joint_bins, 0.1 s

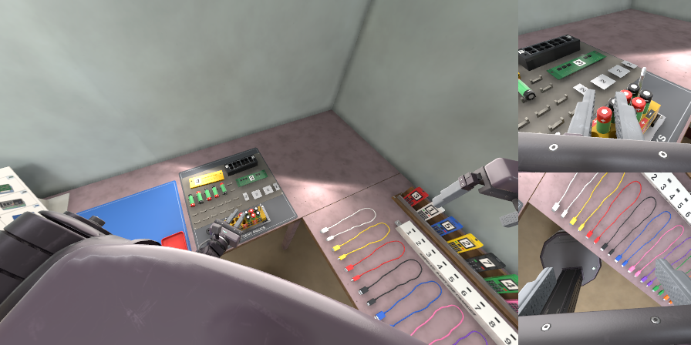R joints -19 130 25 116 -72 33 137, 418 -325 1255, 0 0 -100, 0 -100 0, 110. L joints -5 45 -77 92 65 -5 41, 376 202 901, 96 -10 -28, -11 -99 -3, 21. Torso joints 907. Base. Head 20 54. Camera 122 24 1608, 54 20 -81, 34 -94 0

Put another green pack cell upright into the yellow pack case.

128 128 128 128 128 128 128 255 134 145 126 139 112 125 120 48 128 128 128 128 128 128
